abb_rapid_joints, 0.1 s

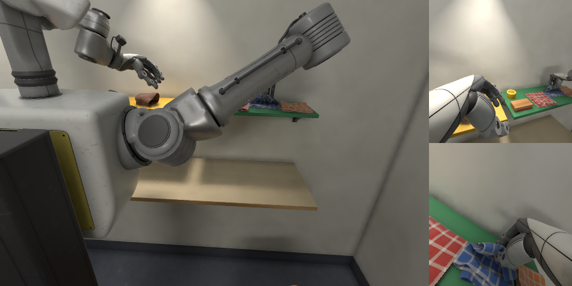R joints -40 128 24 82 -65 24 -167, 661 -543 385, 26 -6 -96, 95 -14 26, 0, tips 18 46 134, 26 60 137, 7 59 136, -11 52 132. L joints 133 52 -90 126 -117 51 -43, 470 -104 482, 18 -64 -75, -97 1 -24, 41, tips 14 -22 134, 25 -80 135, 7 -80 135, -11 -80 131. Torso joints 763. Base. Camera -352 -359 622, 91 4 -42, 5 -100 2
T_ROB_R: MoveAbsJ [-40.1,128.3,24.3,81.7,-65.4,24.0,-167.0], vmax, fine, tool0;
T_ROB_R: g_MoveTo 0.0;
T_ROB_R: Set_thumb [17.9,46.4,133.5];
T_ROB_R: Set_index [26.0,60.3,136.8];
T_ROB_R: Set_middle [6.6,59.5,135.9];
T_ROB_R: Set_ring [-11.3,51.9,131.6];
T_ROB_L: MoveAbsJ [133.1,51.8,-90.2,125.8,-117.4,51.3,-43.4], vmax, fine, tool0;
T_ROB_L: g_MoveTo 41.4;
T_ROB_L: Set_thumb [13.9,-22.1,133.8];
T_ROB_L: Set_index [24.8,-79.8,135.2];
T_ROB_L: Set_middle [6.7,-79.7,135.0];
T_ROB_L: Set_ring [-11.4,-79.9,131.1];
Set_torso [762.9];
Set_base [0.0,0.0,0.0];

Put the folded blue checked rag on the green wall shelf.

T_ROB_R: MoveAbsJ [-43.7,129.3,27.6,78.8,-61.1,28.4,-171.2], vmax, fine, tool0;
T_ROB_R: Set_thumb [18.9,61.5,127.6];
T_ROB_R: Set_index [22.6,46.7,131.8];
T_ROB_R: Set_middle [6.5,53.7,133.3];
T_ROB_R: Set_ring [-11.3,52.6,131.6];
T_ROB_L: MoveAbsJ [133.0,51.9,-90.2,125.9,-117.5,51.3,-43.3], vmax, fine, tool0;
T_ROB_L: g_MoveTo 41.8;
T_ROB_L: Set_thumb [13.6,-22.2,133.8];
T_ROB_L: Set_index [25.0,-80.3,135.2];
Set_base [0.1,0.0,0.0];
